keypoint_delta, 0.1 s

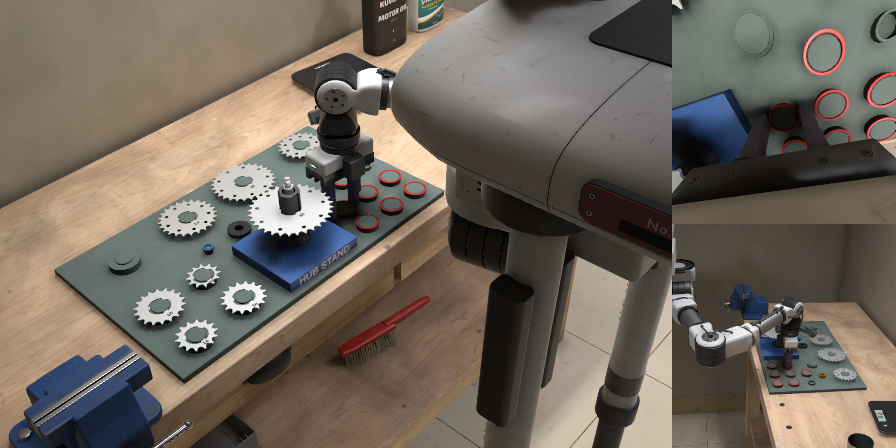R -34 811 1087, -1 100 -1, 76 1 65, 41. Base. Camera 840, -3 62 79, 100 6 0

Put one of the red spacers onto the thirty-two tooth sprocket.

R500490500514500512486500488 B500500500
